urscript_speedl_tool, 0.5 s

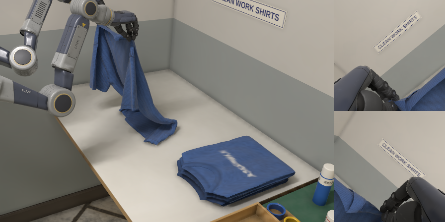R -100 455 1388, 35 89 31, 65 -46 60, 0, tips 15 40 125, 24 50 126, 6 51 125, -10 43 56, -22 42 51. L -228 456 1585, 43 88 20, -80 47 -37, 0, tips 14 -39 125, 25 -48 125, 6 -50 126, -10 -43 56, -22 -42 51. Base. Camera 1692, 3 47 88, 100 -7 0

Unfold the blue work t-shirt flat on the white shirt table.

speedl(in_tool([-0.001, 0.046, -0.085, 0.00, 0.00, 0.00]), a=5) # right
rq_move(255) # right
set_thumb([0.000, 0.000, 0.000]) # right
set_index([0.000, 0.000, 0.000]) # right
set_middle([0.000, 0.000, 0.000]) # right
set_ring([0.000, 0.000, 0.000]) # right
set_little([0.000, 0.000, 0.000]) # right
speedl(in_tool([0.001, -0.046, -0.087, 0.00, 0.00, 0.00]), a=5) # left
rq_move(255) # left
set_thumb([0.000, 0.000, 0.000]) # left
set_index([0.000, 0.000, 0.000]) # left
set_middle([0.000, 0.000, 0.000]) # left
set_ring([0.000, 0.000, 0.000]) # left
set_little([0.000, 0.000, 0.000]) # left
set_base([0.000, 0.000, 0.000])
